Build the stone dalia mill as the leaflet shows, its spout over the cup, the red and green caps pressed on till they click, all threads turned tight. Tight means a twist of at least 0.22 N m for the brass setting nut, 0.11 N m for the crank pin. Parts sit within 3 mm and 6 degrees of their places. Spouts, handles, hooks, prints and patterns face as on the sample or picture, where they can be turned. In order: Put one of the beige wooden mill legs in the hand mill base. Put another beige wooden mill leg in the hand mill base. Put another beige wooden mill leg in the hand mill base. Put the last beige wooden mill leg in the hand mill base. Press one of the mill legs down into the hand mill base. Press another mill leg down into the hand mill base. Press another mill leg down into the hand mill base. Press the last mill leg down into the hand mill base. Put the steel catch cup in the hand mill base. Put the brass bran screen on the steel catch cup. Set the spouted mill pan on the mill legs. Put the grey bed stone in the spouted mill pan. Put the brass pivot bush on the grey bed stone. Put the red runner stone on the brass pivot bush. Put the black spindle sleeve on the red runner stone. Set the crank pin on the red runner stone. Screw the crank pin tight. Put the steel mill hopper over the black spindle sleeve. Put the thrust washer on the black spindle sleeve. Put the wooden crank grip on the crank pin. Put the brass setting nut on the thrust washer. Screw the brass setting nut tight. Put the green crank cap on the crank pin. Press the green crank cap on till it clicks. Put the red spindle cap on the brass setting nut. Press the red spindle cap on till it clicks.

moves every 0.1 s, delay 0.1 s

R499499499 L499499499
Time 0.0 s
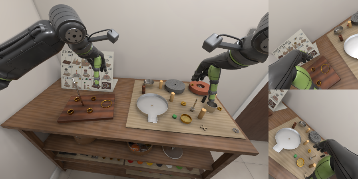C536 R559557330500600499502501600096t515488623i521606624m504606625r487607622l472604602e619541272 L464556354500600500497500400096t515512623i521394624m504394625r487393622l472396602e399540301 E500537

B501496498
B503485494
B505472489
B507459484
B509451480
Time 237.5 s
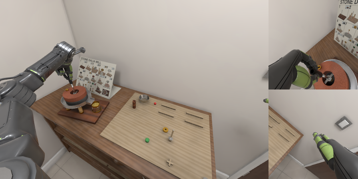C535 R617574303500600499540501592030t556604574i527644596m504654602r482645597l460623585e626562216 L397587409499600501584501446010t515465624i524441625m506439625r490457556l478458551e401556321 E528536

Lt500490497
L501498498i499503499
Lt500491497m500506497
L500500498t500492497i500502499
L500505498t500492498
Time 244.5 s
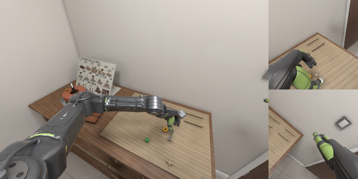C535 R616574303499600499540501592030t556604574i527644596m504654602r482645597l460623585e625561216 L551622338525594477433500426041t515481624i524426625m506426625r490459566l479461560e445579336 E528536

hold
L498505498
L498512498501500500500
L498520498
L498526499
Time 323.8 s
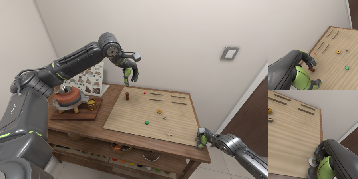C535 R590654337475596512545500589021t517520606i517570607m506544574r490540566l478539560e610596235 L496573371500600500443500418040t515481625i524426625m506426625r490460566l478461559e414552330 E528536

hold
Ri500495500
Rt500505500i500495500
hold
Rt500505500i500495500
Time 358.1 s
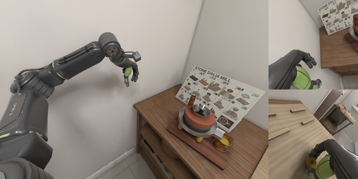C535 R693646230500600501574501433026t515525624i524566626m507567625r490540560l479539554e623574194 L496572371500600500443500418040t515481625i524426625m506426625r490460566l478461559e413552330 E528536

R481473521500488500500r499502500
R474479529500484500500l500501501
R470483532500481500500t501508498i499497499m500496499
R470483533500480500500t501511498i499495499m500495499r500501499l500501499
R470483533500481500500t501512498r500501498l500501498
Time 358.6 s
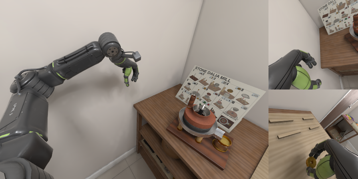C535 R683634242500600501588500453027t515525624i524566625m507567625r490542559l479541554e623568188 L496572371500600500443500418040t515481625i524426625m506426625r490460566l478461559e413552330 E528536

R470483533500481500500t501512497i499494499m499494498
R470484532500481500500t501510498r500501498l500500498
R470484533500481501500t500507498i499495499m500495498l500500499e502497507
R470483533500481501500t500505499i499496499m500496499r500500499
R470483533500481500500t500504499i500497499m500497499r500499501l501500501
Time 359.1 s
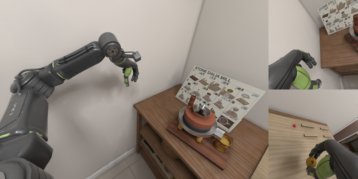C535 R668626260500600500599500487026t515526624i524566626m506567625r490543557l478541551e623567189 L496572371500600500443500418040t515481625i524426625m506426625r490460566l478461559e413552330 E528536

R470484533500481500500i500498499m500498499r500499502
R470483533500481500500l501499502
R470483532500481501500t500507499m500497499
R470484532501481501500t500510498i499496499m500495499
R470484533501480500500t501512497i499494499m500494498r500500499l500501499
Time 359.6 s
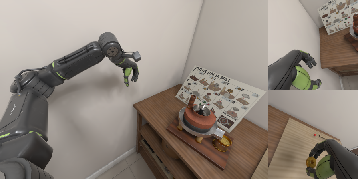C535 R651617280499600500597501526026t515525624i524566625m506567625r490542558l479541553e625568197 L496572371500600500443500418040t515481625i524426625m506426625r490460566l478461559e413552330 E528536

R471483532500481500500r500501498
R470483532500481500500t501510498i499495499l500501498e501499523
R470484533500481500500t500509498m500495498e501497523
R470484533500481500500t500507499i499496499m500496499e500499524
R470484532500481500500t500507499
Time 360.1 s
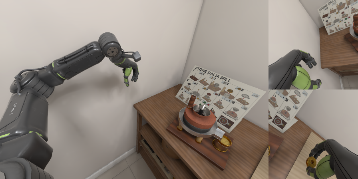C535 R637610296500600500583500555026t515525624i524566625m506567625r490543557l478542551e625568206 L496572371500600500443500418040t515481625i524426625m506426625r490460566l478461559e413552330 E528536

R471483532500481500500t500506499i500497499l500500501
R471483532501481501500m500497499r500499501
R471483532501481501500t500505499i500498500l501499502
R470483532500481500500t500504499r500499502
R470484532500481500500r500499502l501499502
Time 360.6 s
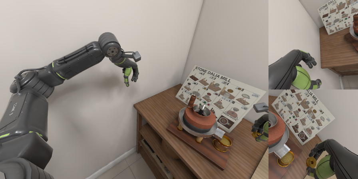C535 R620600316499600499555501583026t515525624i524566626m506567625r490542558l478541552e623568224 L496572371500600500443500418040t515481625i524426625m506426625r490460566l478461559e413552330 E528536

R470484532500481500500t500503499m500498499r500499502
R471484532501481500500i499499499r500499502l500499502e490492531
R471483532501481500500r500500502
R471483531500481500500t500507499i499498499m500497499
R470483531500481500500t501511498i499496499m500496499r500501499l500501500
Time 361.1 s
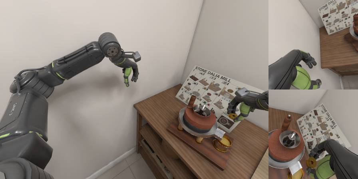C535 R605593335500600499522501597027t515524624i524566625m506567625r490541561l478540555e618564242 L496573371500600500443500418040t515481625i524426625m506426625r490460566l478461559e413552329 E528536

R470483532501481500500t501516497i499493499m500493498r500501498l500501498
R472486531501482500500r500500497l501501498
R476495525500485500500t501513497r499501497l501501498
R482503519500488500500t500509498i499495499m500494498l500501498
R490510510501493500500t500506499i500496499m500495499r500501498
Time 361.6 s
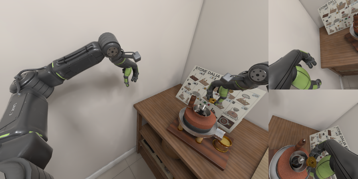C536 R591587351500600498490501600025t515526624i524566626m507567625r490542558l479541553e608561257 L496573371500600500443500418040t515481625i524426625m506426625r490460566l478461559e414552329 E528536

R497513502t500504499i500497499m500496499r500500499
R501509498t500503499i500498499m500497499r500499501l501499501
Rt500503499r500499503l501499502
Rt500503499m500498499r500499504l501499503
Rl500499503
